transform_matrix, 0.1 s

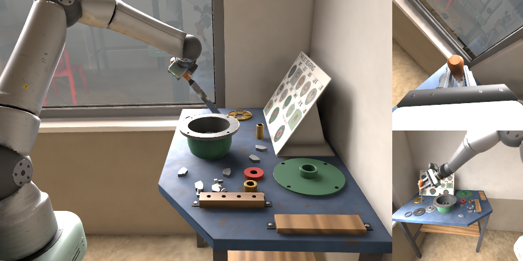R 692 -270 266, 84 23 -49, 51 -62 59, 27. Camera -461 -428 553, 91 9 -41, 8 -100 -5
matrix: 0.169 0.515 0.841 0.692 0.753 -0.618 0.227 -0.270 0.636 0.595 -0.492 0.266; gripper: 0.027

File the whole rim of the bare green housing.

matrix: 0.179 0.526 0.831 0.688 0.743 -0.626 0.237 -0.265 0.645 0.575 -0.503 0.264; gripper: 0.000
